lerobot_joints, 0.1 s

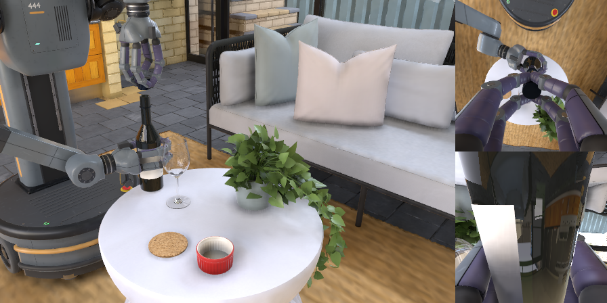R joints 61 42 -114 103 52 34 -89, 530 123 580, 21 98 0, -98 21 0, 0, tips 22 -6 171, 22 7 170, -22 7 170, -22 -8 170. L joints 138 32 -134 105 -53 70 149, 522 62 809, 1 -1 -100, -16 99 -1, 0, tips 24 6 173, 22 -7 174, -22 -6 173, -22 8 175. Torso joints 360. Camera 1487 -600 1137, -62 65 -43, 72 69 0
{"right_j1.pos": 60.7, "right_j2.pos": 42.1, "right_j3.pos": -114.1, "right_j4.pos": 102.9, "right_j5.pos": 51.9, "right_j6.pos": 34.2, "right_j7.pos": -89.3, "right_grip.pos": 0, "right_thumb_x.pos": 22.1, "right_thumb_y.pos": -6.3, "right_thumb_z.pos": 171.2, "right_index_x.pos": 22.1, "right_index_y.pos": 7.3, "right_index_z.pos": 170.0, "right_middle_x.pos": -22.1, "right_middle_y.pos": 6.7, "right_middle_z.pos": 169.9, "right_ring_x.pos": -22.1, "right_ring_y.pos": -7.5, "right_ring_z.pos": 170.0, "left_j1.pos": 138.3, "left_j2.pos": 32.3, "left_j3.pos": -134.1, "left_j4.pos": 104.9, "left_j5.pos": -53.2, "left_j6.pos": 70.1, "left_j7.pos": 149.5, "left_grip.pos": 0, "left_thumb_x.pos": 23.8, "left_thumb_y.pos": 5.7, "left_thumb_z.pos": 173.4, "left_index_x.pos": 22.1, "left_index_y.pos": -7.0, "left_index_z.pos": 174.0, "left_middle_x.pos": -22.1, "left_middle_y.pos": -6.2, "left_middle_z.pos": 173.4, "left_ring_x.pos": -22.1, "left_ring_y.pos": 7.6, "left_ring_z.pos": 174.6, "t1.pos": 359.9}

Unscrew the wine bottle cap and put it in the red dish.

{"right_j1.pos": 60.9, "right_j2.pos": 42.1, "right_j3.pos": -114.2, "right_j4.pos": 102.9, "right_j5.pos": 51.9, "right_j6.pos": 34.0, "right_j7.pos": -89.1, "right_grip.pos": 0, "right_thumb_x.pos": 22.1, "right_thumb_y.pos": 13.5, "right_thumb_z.pos": 159.5, "right_index_x.pos": 22.1, "right_index_y.pos": -13.8, "right_index_z.pos": 160.0, "right_middle_x.pos": -22.1, "right_middle_y.pos": -12.4, "right_middle_z.pos": 160.8, "right_ring_x.pos": -22.1, "right_ring_y.pos": 13.8, "right_ring_z.pos": 160.4, "left_j1.pos": 136.9, "left_j2.pos": 30.0, "left_j3.pos": -132.7, "left_j4.pos": 99.9, "left_j5.pos": -53.0, "left_j6.pos": 71.1, "left_j7.pos": 147.0, "left_grip.pos": 0, "left_thumb_x.pos": 22.1, "left_thumb_y.pos": -15.8, "left_thumb_z.pos": 160.9, "left_index_x.pos": 22.1, "left_index_y.pos": 26.7, "left_index_z.pos": 152.4, "left_middle_x.pos": -22.1, "left_middle_y.pos": 26.1, "left_middle_z.pos": 153.1, "left_ring_x.pos": -22.1, "left_ring_y.pos": -27.0, "left_ring_z.pos": 152.2, "t1.pos": 359.6}
